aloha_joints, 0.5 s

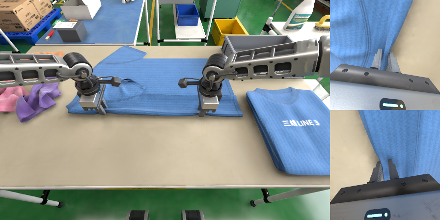R joints 89 30 -117 92 -96 61 -26, 464 -139 16, 6 0 -100, 100 0 6, 19. L joints 84 46 -109 92 -99 64 -41, 472 240 16, 6 0 -100, -100 0 -6, 18. Torso joints 418. Base. Head 0 53. Camera 114 0 483, 60 0 -80, 0 -100 0
[1.458, 0.801, -1.905, 1.607, -1.727, 1.119, -0.711, 0.17, 1.547, 0.524, -2.036, 1.598, -1.668, 1.071, -0.453, 0.18, 0.418, 0.000, 0.000, 0.000, 0.001, 0.922]

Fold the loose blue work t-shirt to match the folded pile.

[1.454, 0.784, -1.899, 1.570, -1.714, 1.120, -0.733, 0.09, 1.536, 0.514, -2.028, 1.557, -1.650, 1.070, -0.487, 0.09, 0.418, 0.000, 0.000, 0.000, 0.001, 0.922]
